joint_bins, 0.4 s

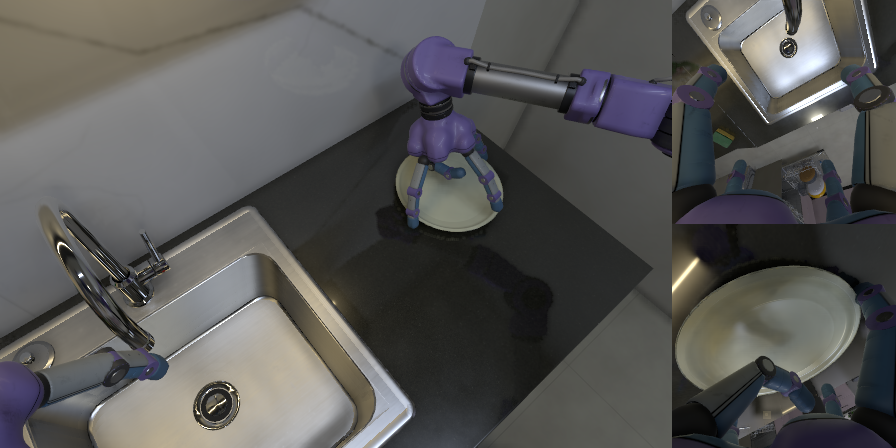R joints 1 60 73 120 -135 -108, 359 -640 824, -35 24 -91, -74 52 42, 56, tips 0 34 120, 120 1 173, 0 109 179, -120 1 173. L joints 83 -23 29 57 -148 144, 736 -31 1161, 0 0 -100, -46 -89 0, 195, tips 0 110 179, 110 0 179, 0 -110 179, -110 0 179. Camera 512 -62 1565, 8 -52 -85, -99 -17 1

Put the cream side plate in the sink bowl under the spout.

126 133 132 135 126 132 73 128 128 128 123 126 130 128 128 128 133 126 130 127 128 130 129 126 129 255 128 128 128 128 128 128 128 128 128 128 128 128
